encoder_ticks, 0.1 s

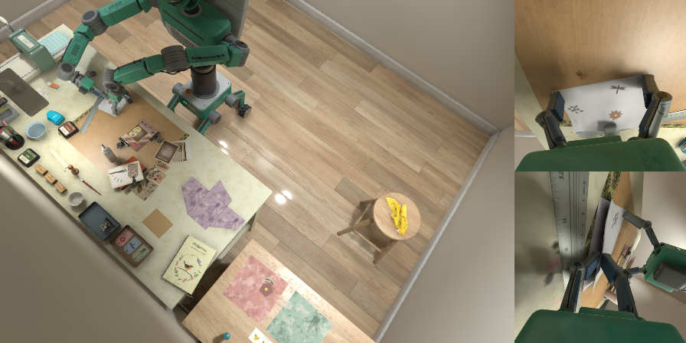R joints 74 30 107 64 -49 -80 -172, 586 -125 766, -27 81 -53, -17 50 85, 2. L joints 119 -12 41 68 -32 -56 -24, 560 -45 754, 2 -8 -100, 96 29 0, 110. Torso joints 111. Base. Camera 956 1031 2294, -35 -18 -92, -63 77 9
2892,2395,3267,2780,1491,1137,93,2,3407,1916,2509,2818,1681,1409,1770,110,111,0,0,2048

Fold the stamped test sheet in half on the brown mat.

2892,2394,3267,2777,1491,1136,91,0,3401,1914,2507,2816,1680,1413,1770,110,111,0,0,2048
